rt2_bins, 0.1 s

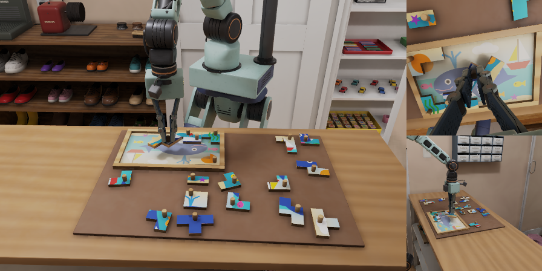R 503 45 88, 1 0 -100, 50 -86 0, 10. Base. Camera 1217 507 618, -76 -37 -54, -44 90 0

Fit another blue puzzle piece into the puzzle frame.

0 118 122 128 129 129 90 254 128 128 128
